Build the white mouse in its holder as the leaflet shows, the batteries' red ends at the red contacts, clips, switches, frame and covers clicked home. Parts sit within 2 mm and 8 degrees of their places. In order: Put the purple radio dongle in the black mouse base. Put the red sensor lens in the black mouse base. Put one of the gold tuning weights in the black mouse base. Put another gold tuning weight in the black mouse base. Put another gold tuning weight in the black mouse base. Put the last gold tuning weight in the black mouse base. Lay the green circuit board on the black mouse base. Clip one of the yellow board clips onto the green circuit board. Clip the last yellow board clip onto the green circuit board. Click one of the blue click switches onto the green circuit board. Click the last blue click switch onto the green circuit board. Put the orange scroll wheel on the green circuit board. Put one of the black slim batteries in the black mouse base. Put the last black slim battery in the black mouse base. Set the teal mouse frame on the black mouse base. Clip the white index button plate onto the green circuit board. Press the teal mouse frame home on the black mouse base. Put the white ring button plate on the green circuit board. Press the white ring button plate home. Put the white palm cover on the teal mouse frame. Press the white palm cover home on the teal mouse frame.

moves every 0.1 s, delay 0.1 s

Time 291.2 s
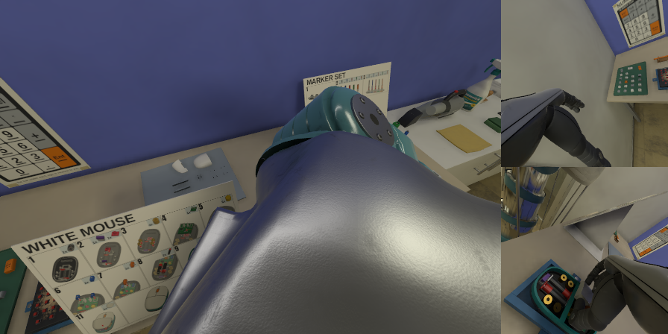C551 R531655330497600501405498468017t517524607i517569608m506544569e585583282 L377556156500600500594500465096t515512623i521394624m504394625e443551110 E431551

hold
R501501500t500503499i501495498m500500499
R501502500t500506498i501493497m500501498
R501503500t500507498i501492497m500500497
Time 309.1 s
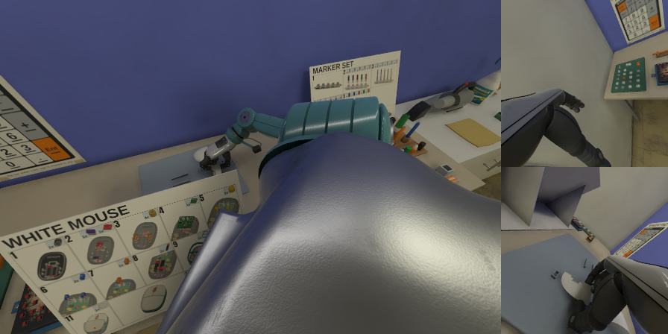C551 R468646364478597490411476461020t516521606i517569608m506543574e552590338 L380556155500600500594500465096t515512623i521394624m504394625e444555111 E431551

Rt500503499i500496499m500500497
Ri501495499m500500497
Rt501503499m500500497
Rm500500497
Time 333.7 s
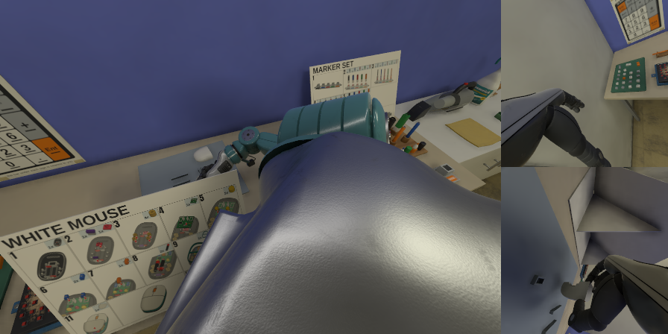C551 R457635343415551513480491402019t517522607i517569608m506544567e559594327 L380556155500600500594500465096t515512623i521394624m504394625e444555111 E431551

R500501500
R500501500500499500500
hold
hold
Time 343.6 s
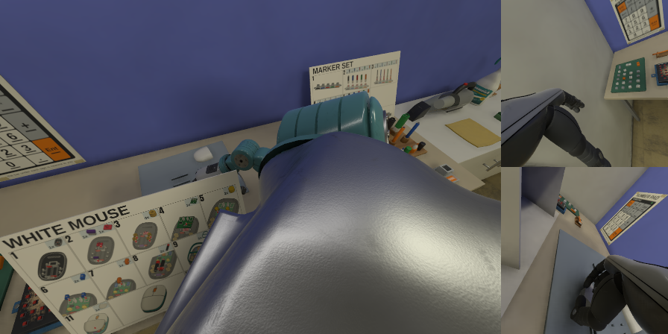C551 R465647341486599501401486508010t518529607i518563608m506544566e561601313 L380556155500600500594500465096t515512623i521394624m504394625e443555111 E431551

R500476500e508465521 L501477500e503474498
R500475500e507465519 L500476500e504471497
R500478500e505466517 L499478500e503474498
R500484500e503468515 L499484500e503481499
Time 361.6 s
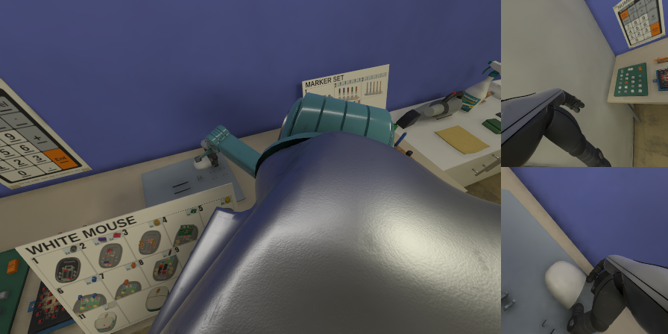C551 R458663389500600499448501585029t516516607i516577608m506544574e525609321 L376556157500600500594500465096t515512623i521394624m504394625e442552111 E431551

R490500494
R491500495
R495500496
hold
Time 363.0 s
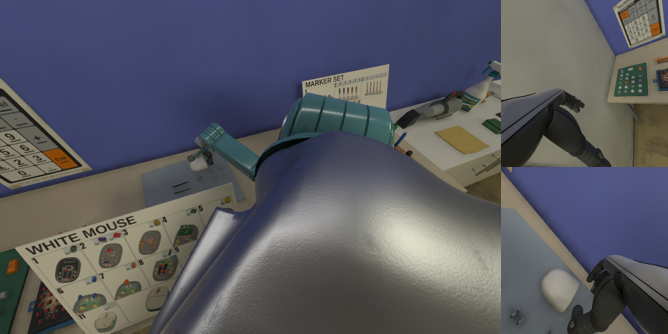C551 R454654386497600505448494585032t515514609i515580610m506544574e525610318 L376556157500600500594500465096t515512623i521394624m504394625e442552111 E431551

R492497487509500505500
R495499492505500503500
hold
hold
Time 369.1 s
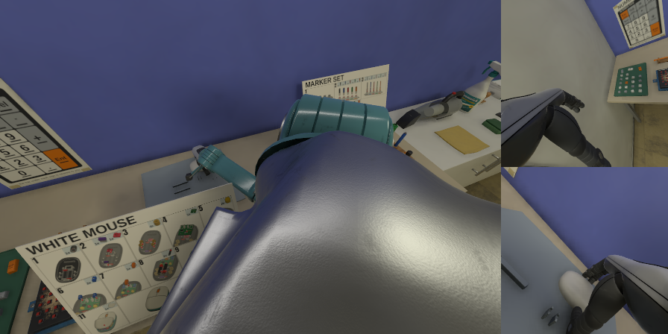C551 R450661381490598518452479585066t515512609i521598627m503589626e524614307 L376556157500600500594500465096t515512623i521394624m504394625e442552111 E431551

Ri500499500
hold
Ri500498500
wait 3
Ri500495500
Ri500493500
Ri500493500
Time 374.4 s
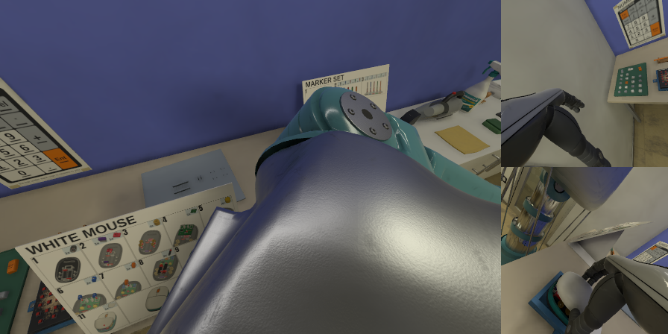C551 R538651325484599495410484460061t516509611i521586625m503585626e590573284 L376556157500600500594500465096t515512623i521394624m504394625e442552111 E431551

R500507500
R500506501
R500505501
R500504501
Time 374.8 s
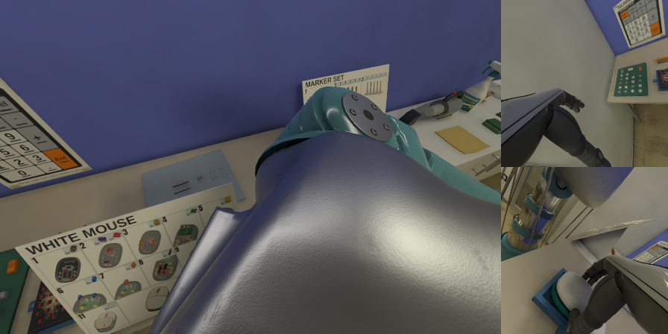C551 R538654325484599496410484460061t516509611i521586625m503585626e589575285 L376556157500600500594500465096t515512623i521394624m504394625e442552111 E431551

hold
hold
hold
Rt500501500i500504501m500516500
Ri499502501m500521499
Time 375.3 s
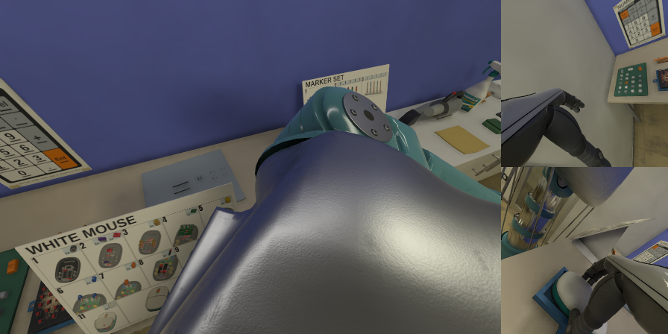C551 R538655325484599496410484460061t516509611i521586625m503585626e589575285 L376556157500600500594500465096t515512623i521394624m504394625e442552111 E431551

Ri498500501m500521499
Rt500499500i499503501m500517498
Ri500505500m500505500
Ri501507500m500499500
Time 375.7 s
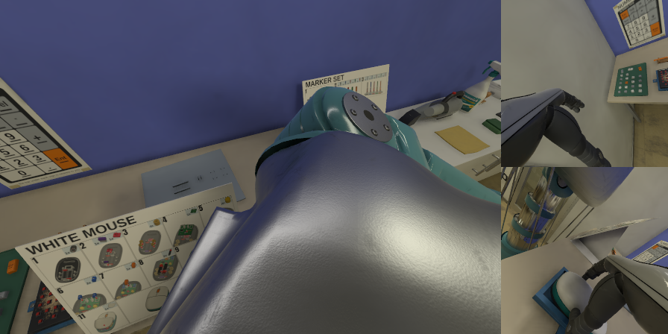C551 R538655325484599496410484460076t516510611i520590627m503610625e589575285 L376556157500600500594500465096t515512623i521394624m504394625e442552111 E431551

Ri501508499m501496501
hold
Ri500507499
Ri500506499m500499500
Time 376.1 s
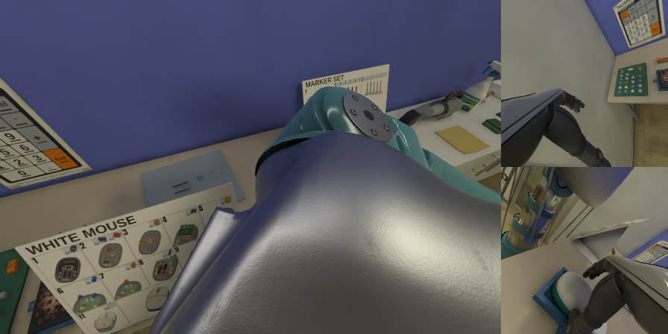C551 R538655325484599496410484460079t516509611i521599626m504607625e589575285 L376556157500600500594500465096t515512623i521394624m504394625e442552111 E431551

Ri500506498m500499500
hold
R500499500
R501494500
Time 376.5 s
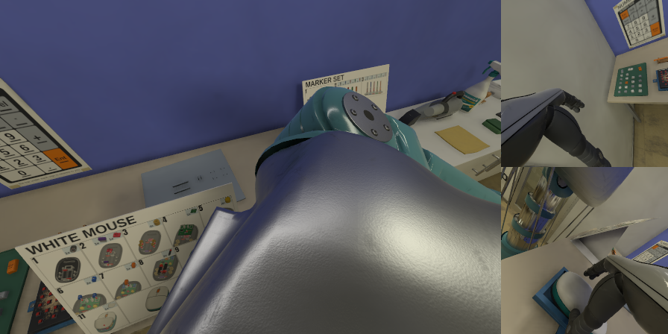C551 R538655325484599496410484460080t516509611i521602625m504606625e589575285 L376556157500600500594500465096t515512623i521394624m504394625e442552111 E431551

R501488500
R500485499
R497487497500500499500
R491492491500500498500
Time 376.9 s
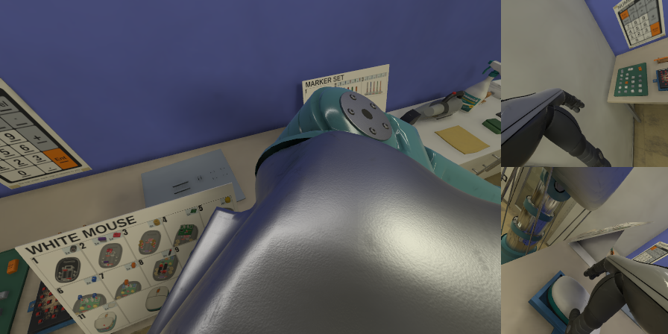C551 R538650325484599496410484460080t516509611i521602626m504606625e590573284 L376556157500600500594500465096t515512623i521394624m504394625e442552111 E431551

R484498486500500497500
R482501484499500496500
R484502486499500497500
R491506492500500498500
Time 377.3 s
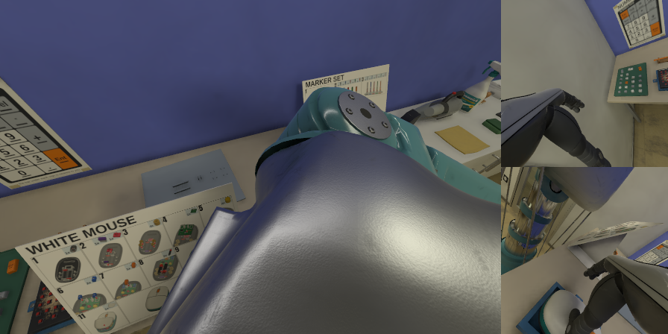C551 R532649319490599496409489460080t516509611i521602626m504606625e591571282 L376556157500600500594500465096t515512623i521394624m504394625e442552111 E431551

R497510497
R500510500
R500508500
R501508501
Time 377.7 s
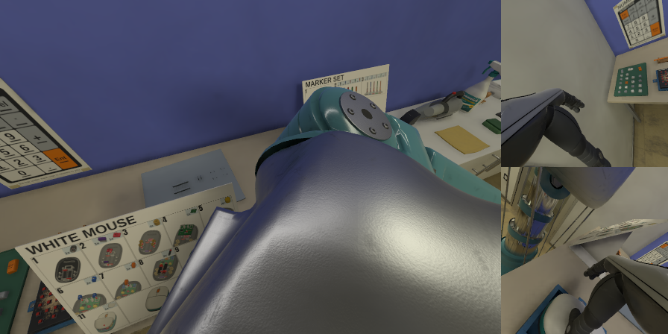C551 R530652318491599496409490460080t516509610i521602626m504606625e590573282 L376556157500600500594500465096t515512623i521394624m504394625e442552111 E431551

R501510501
hold
R500508500t500499502
hold
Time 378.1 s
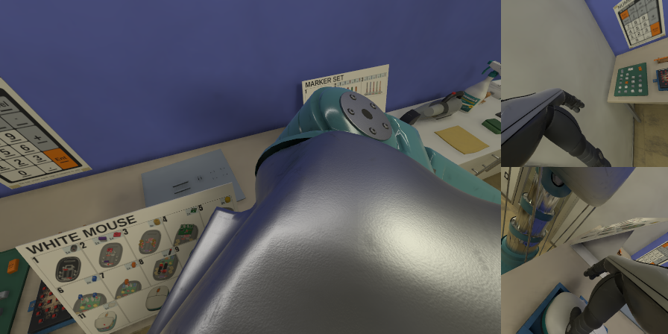C551 R531653318492600497409491460078t516511609i521602626m504606625e590573282 L376556157500600500594500465096t515512623i521394624m504394625e442552112 E431551

hold
hold
R499508500
hold
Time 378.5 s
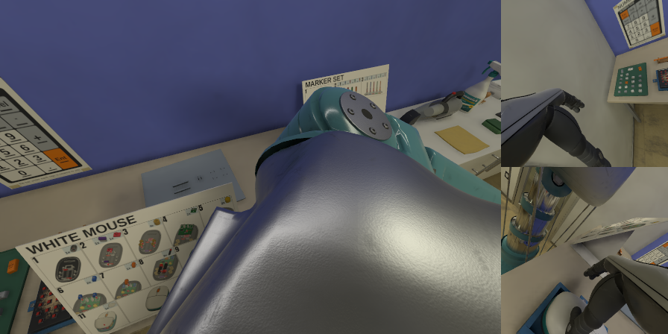C551 R531653318492600497409492460078t516511609i521602626m504606625e590573282 L376556157500600500594500465096t515512623i521394624m504394625e442552112 E431551

hold
R499507500
R499505500
R498502500
R498499500
R498496499
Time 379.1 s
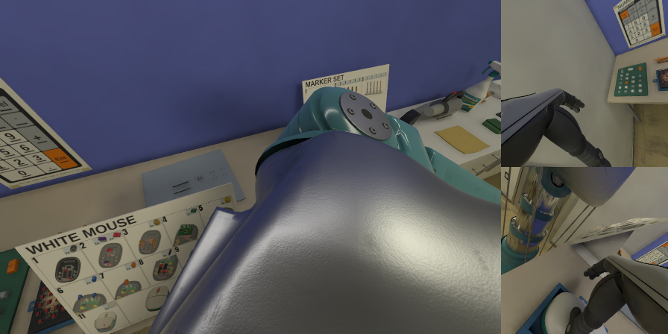C551 R530652318492600497409491460079t516510610i521602626m504606625e590573282 L376556157500600500594500465096t515512623i521394624m504394625e442552111 E431551

R499494500
R500492500
R500494500
hold
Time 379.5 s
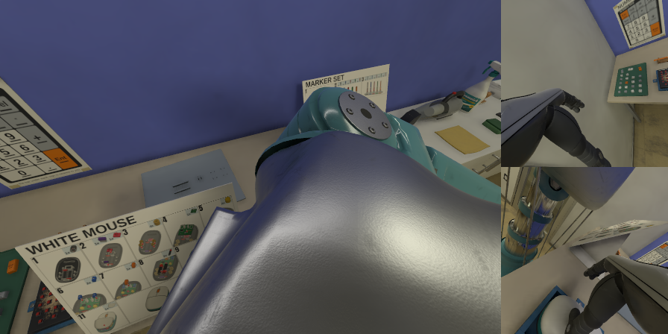C551 R530650318491600496409490460080t516510611i521602626m504606625e590572282 L376556157500600500594500465096t515512623i521394624m504394625e442552111 E431551

hold
hold
R500492501t499497508i494495500m501453485
R499483503t499489513i494501500m502437450e502495497
R496476510501500498500t499479510i496506498e501497503
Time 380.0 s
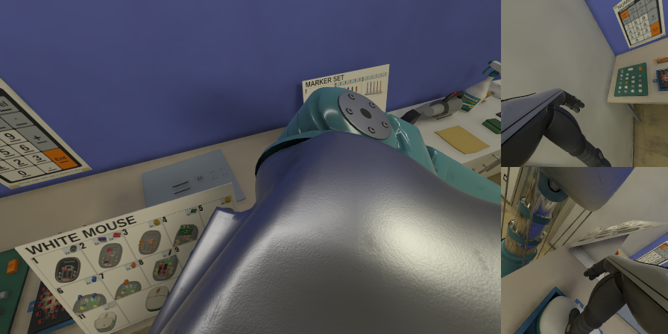C551 R530648318491599496409490460073t516509613i519600626m504594625e591571281 L376556157500600500594500465096t515512623i521394624m504394625e442552111 E431551

R492474518502500496500e501500510
R490473522502500495500e498506515
R490475523502500495500m500500497e494514514
R492480519502500496500e492517511
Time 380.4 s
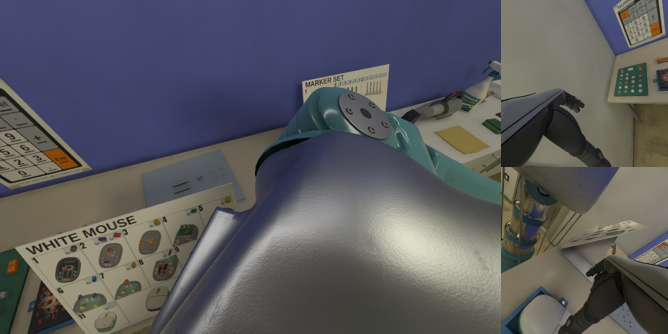C551 R527637325496600498409495460071t515489623i515605624m506544576e591571285 L376556157500600500594500465096t515512623i521394624m504394625e442552111 E431551

R495486513501500497500e492516507
R498493507e495510504
hold
hold
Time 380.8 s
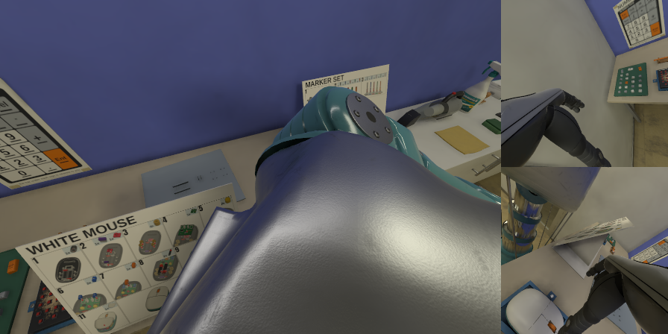C551 R525631331500600500409500460072t515488623i515606624m506544574e588577288 L376556157500600500594500465096t515512623i521394624m504394625e442552111 E431551

hold
hold
hold
hold
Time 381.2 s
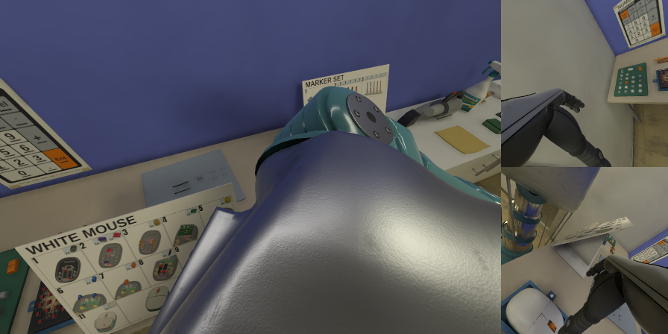C551 R525631331500600500409500460072t515488623i515606624m506544574e588577288 L376556157500600500594500465096t515512623i521394624m504394625e442552111 E431551

hold
hold
hold
hold
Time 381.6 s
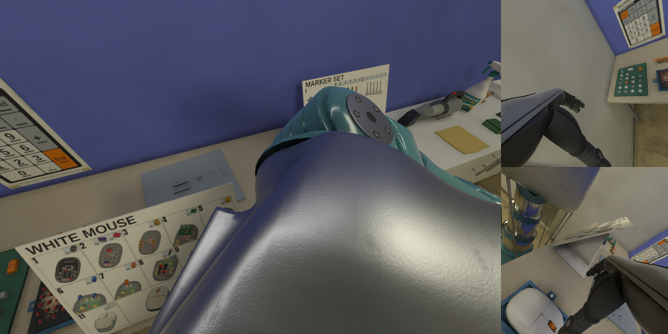C551 R525631331500600500409500460072t515488623i515606624m506544574e588577288 L376556157500600500594500465096t515512623i521394624m504394625e442552111 E431551

done
